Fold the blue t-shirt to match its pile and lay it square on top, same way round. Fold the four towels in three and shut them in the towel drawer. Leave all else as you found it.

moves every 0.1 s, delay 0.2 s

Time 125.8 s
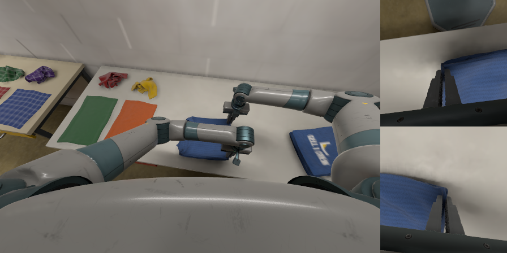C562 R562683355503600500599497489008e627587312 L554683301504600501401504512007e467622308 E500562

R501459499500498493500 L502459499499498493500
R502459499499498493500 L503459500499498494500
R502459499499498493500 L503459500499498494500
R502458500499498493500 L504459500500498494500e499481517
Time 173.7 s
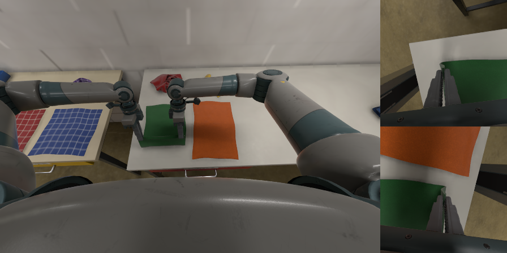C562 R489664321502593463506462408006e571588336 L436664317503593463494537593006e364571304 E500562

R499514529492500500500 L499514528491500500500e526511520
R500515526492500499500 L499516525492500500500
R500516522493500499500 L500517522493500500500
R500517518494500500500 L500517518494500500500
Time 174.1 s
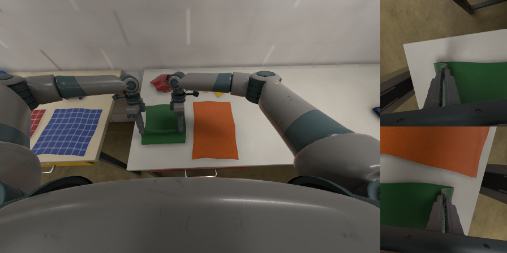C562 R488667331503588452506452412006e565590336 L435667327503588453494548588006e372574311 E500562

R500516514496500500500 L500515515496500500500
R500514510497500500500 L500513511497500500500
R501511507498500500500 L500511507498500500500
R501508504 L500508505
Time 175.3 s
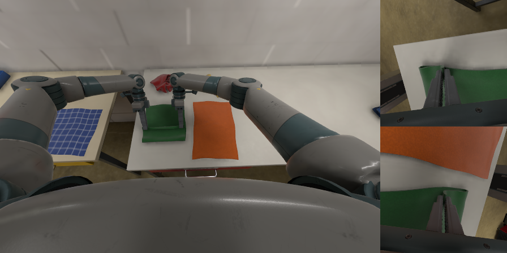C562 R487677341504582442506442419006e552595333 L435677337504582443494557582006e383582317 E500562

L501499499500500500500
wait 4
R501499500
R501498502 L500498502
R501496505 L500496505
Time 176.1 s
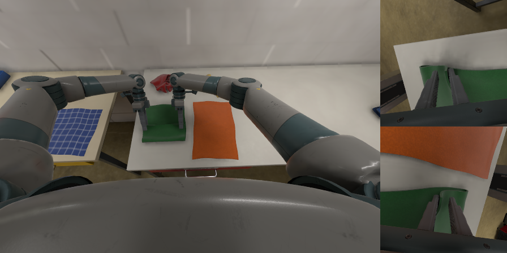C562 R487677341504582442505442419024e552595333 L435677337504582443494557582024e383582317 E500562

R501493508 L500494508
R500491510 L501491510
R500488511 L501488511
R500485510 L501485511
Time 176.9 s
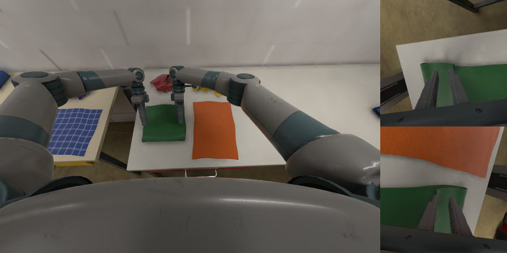C562 R487671346504582442506442419024e549591334 L434671342504582443494557582024e385579319 E500562

R500492521513500501500e508485507 L500491521513500501500
R500495526517500501505e510485507 L500494525517500501503
R500496529518500501500 L500495528519501501500
R500496530519500501500 L500496529519501501500
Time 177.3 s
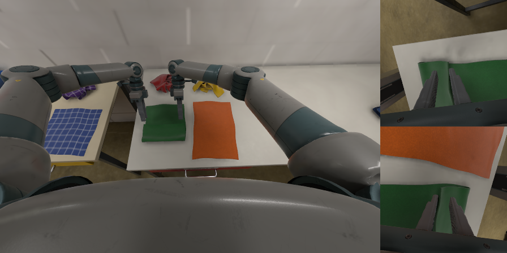C562 R487667354503589454506453412029e552585337 L434667349503589454493546588029e382573319 E500562

R500498532519500501500 L500498531519501501500
R500499535520500501505 L499499534519500501505
R499503538520500501500 L499503538519500501500
R499507540519500501500 L499506540518500501500
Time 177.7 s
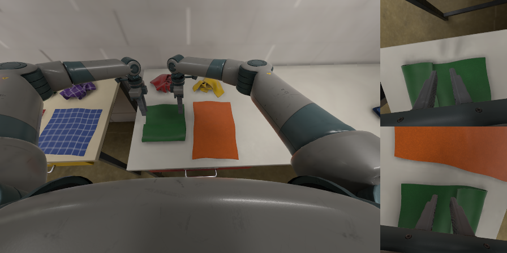C562 R486666363502596471506471404034e555581339 L433666359501596472494528596034e380571318 E500562

R499509538517500501500 L499509537516500501500e504502502
R500510533514500501500 L500510531514500501500e505502503
R500508523510500501500 L500508523511501501500
R501506515507500501500 L500506515508501500500
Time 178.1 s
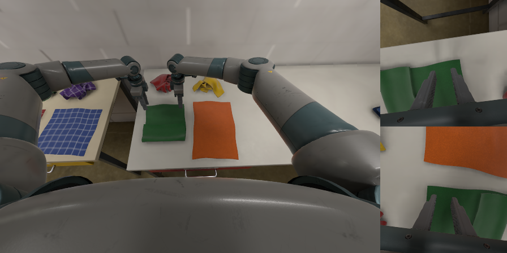C562 R485669377501600492507492401034e556580339 L432669372500600491493509599034e379571318 E500562

hold
hold
L501499500
hold
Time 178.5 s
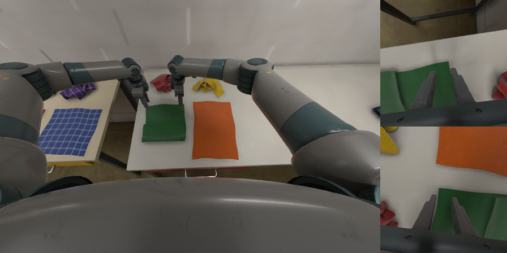C562 R485671382500600500507500400034e555580339 L432671377500600500494500600034e380571318 E500562

R501499499
hold
R500502499 L501502499
R500507498 L501507499
R501513498 L501513499
R502518498501501500500e492509497 L501517500
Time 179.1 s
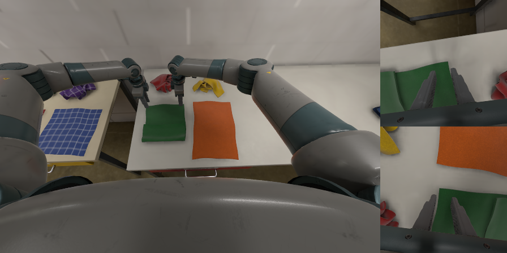C562 R485672382500600500507500400034e555580339 L432672377500600500494500600034e380571318 E500562

R502518498 L501517500
R501514498 L501513500
R501508498 L501508499
hold
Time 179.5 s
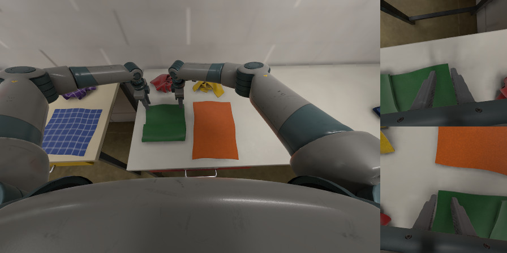C562 R485678382500600500506500400034e554583338 L432678377500600500494500600034e381574318 E500562

L501500499500499500500
L501499499
R501499499
hold
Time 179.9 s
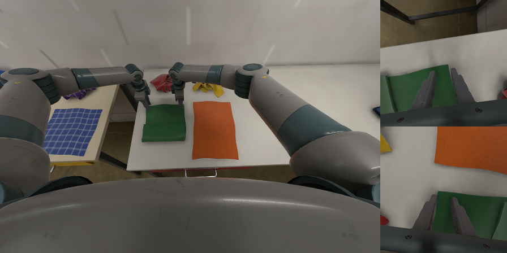C562 R485679382500600501506501400034e554584338 L432679378500600500494500600034e382576318 E500562

L501499499
R501500499 L501500499
R501501499 L501501499
R501502499 L501502499
R501503499 L501503499
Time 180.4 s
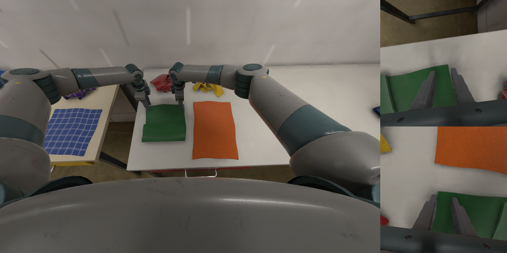C562 R485679382500600501506501400034e554584338 L432679378500600500493500600034e382576318 E500562

R501503499 L501503499
R501503499 L501503499
R501502499 L501502499
hold
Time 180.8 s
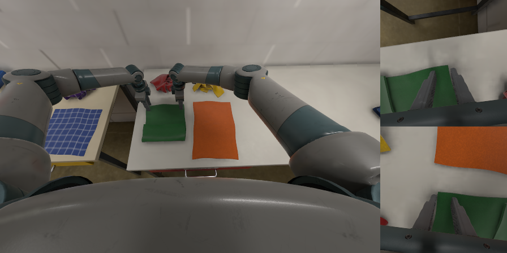C562 R485681382500600501506501400034e553585337 L432681378500600500493500600034e382577319 E500562

hold
hold
L501502499
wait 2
R501502499500500500497 L500502499501500500496
hold
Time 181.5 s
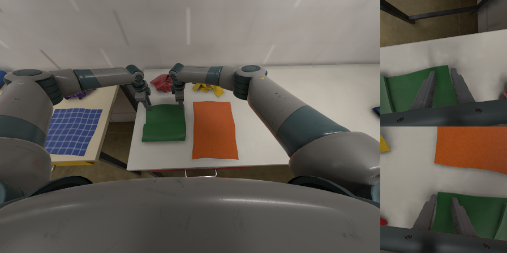C562 R485681382500600500506500400034e553585338 L432681378500600499494501600034e383577319 E500562

R501501499 L500501499
hold
R501501499 L500502499
hold
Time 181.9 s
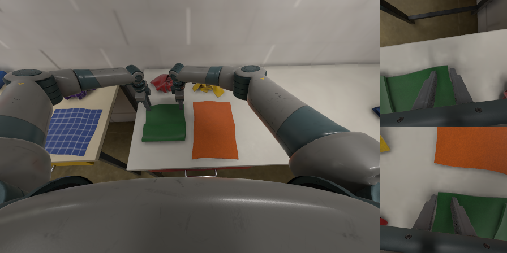C562 R485681382500600500506500400032e552585338 L432681378500600500494500600030e383577319 E500562

R501501499501500500494 L500502499500500500495
hold
L500501499
R501502499
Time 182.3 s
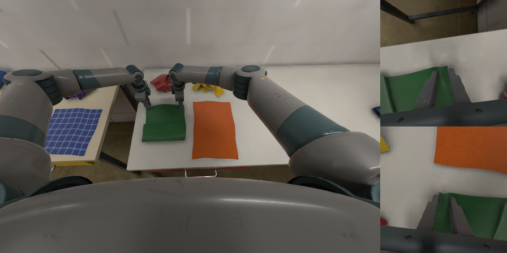C562 R485681382500600500506500400026e552585338 L432681378500600499494501600026e382577319 E500562

R501502499500500500496 L500502499501500501496
hold
R501501499500500500495 L500502499501500501495
hold
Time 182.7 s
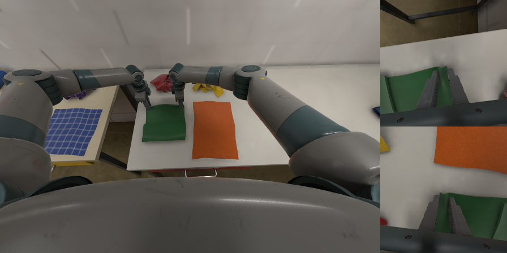C562 R485681382500600500506500400022e552585338 L432681378500600500494500600022e382577319 E500562

R501501500500500500496 L500501500500500500495
R501502500
R501502500501500500493 L500502500500500500495
R501501499501500500493
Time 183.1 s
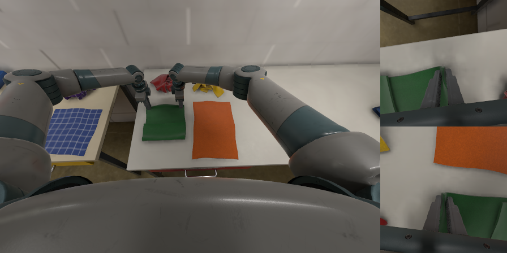C562 R485681382500600500506500400013e552585338 L432681378500600499494501600012e383577319 E500562

hold
R501502499
hold
R501502499500500500490
hold
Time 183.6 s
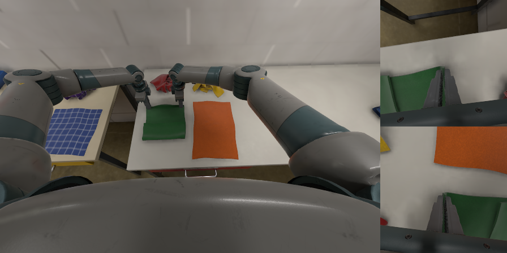C562 R485681382500600500506500400006e552585338 L432681378500600499494501600006e383577319 E500562

hold
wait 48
R501501499501499500500 L500501499501500500500
R501499498502499500500 L500499498502500500500
R501495497503500500500 L501495496503500500500
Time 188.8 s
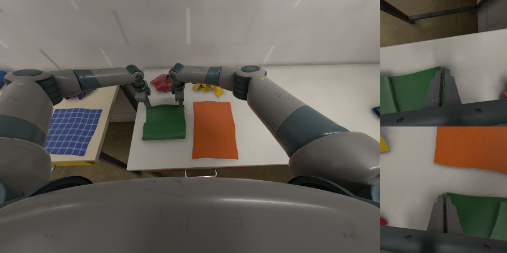C562 R485681382500600500505500400004e552585338 L432681378500600499494501600006e383577319 E500562

R502491495505500501500 L501490494505499501500
R502485492506500501500 L501485492506499501500
R502481489508500501500 L501480489508500501500
R502477485509500501500 L502477486509500500500
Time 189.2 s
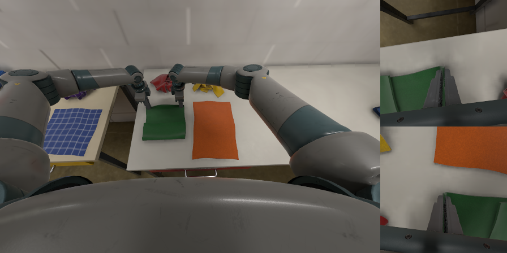C562 R485680381500600503506503400004e555585337 L432680377500600502494498600006e381576317 E500562

R502475482510500500500 L502475482510500500500
R502474479509500500500 L502474479510500500500
R502475476509500500500 L502474477510500501500
R503477474509500501500e515488503 L502477474509500501500
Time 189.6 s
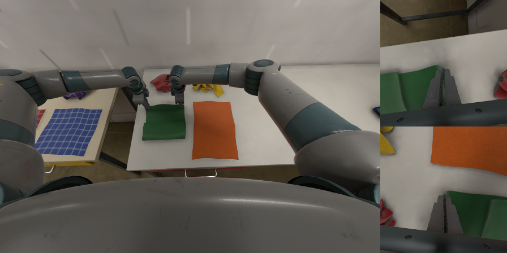C562 R485673377499599513506513401004e563581339 L433673373499599512494488599006e374573313 E500562

R503481471510500501500 L503481471509500501500
R503484469509500501500 L503485468509500500500
R503488467509500500500 L503488467509500500500e485499484
R503491466508500500500 L503491466509500500500
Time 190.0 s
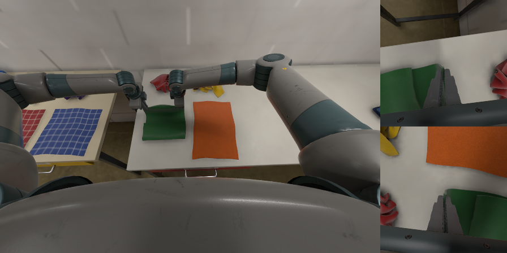C562 R486665369498597524506524403004e569577340 L433665365498597524494476597006e367570307 E500562

R503494466509500500500 L503494466508500501500
R503499466509500500500 L502499465508500501500
R503504466509500500500 L503503466508500501500
R503508467509500500500 L503508466509500501500
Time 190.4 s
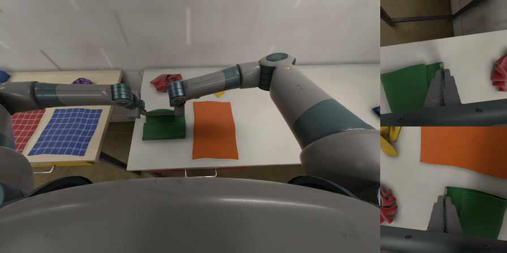C562 R487662358497594534505534406004e571577340 L434662354497594534494466594006e362571301 E500562

R503511467508500500500e492517495 L503511467509500500500
R502513468508500501500e490519494 L503513469508500500500
R502514470508500501500 L503514471508500500500
R503516473508500501500 L503515473508500501500
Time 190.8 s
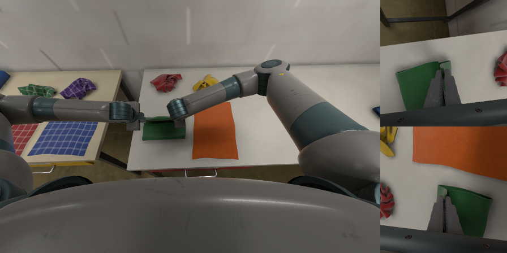C562 R488664347497590544505544410004e569582339 L435664343496590543494457590006e359576296 E500562

R503516477507500500500 L503516476507500501500
R502515480506500500500 L502515480506500501500
R502513483506500500500 L502513483505500500500
R502510486505500500500 L501511486505500500500
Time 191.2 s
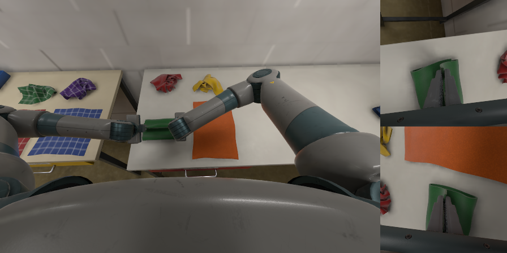C562 R489669338496586551505551414004e566589337 L436669334496586551495449586006e359584291 E500562

R501508489504500500500 L502508489
R501506492503500500500 L502506492503500500500
R501504495 L501503495
L501502497
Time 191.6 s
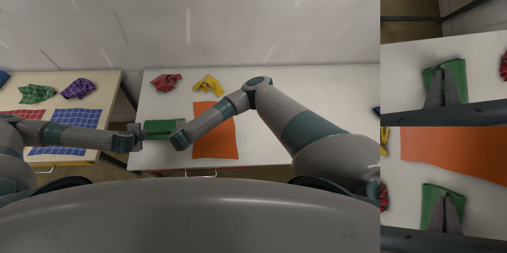C562 R489674334496583556505556417004e564595334 L436674329496583556495444583006e359590288 E500562

hold
hold
hold
R501499499501500500520 L501499499500500500518
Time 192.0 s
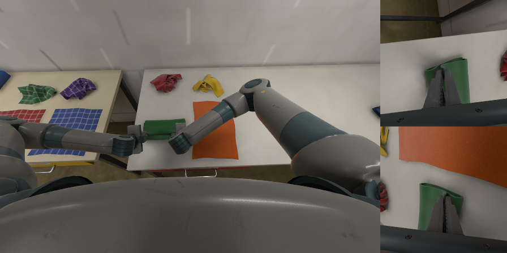C562 R489675333496582557505557418004e563596333 L436675328496582557495443582006e360591287 E500562

hold
hold
hold
hold
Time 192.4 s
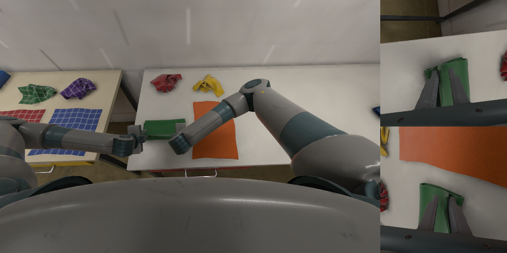C562 R489675332496582558505558419024e563596333 L436675328496582557495443582024e360591287 E500562

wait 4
R501498497 L501497496
R501496494 L501496494
R501494492 L501494492
R501492491 L501492491e499497501
R501489491 L501488490e499495501
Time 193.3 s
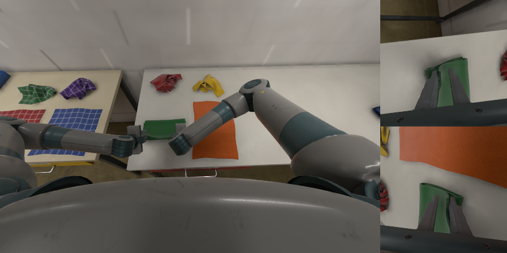C562 R489674332496581558505558419024e563597333 L436674327496582557495443582024e359591287 E500562

R502485491 L501485491
R502481492 L501481492
R503480492e499491505 L502479493
R509484492498501500500e505491505 L509483493498501501500
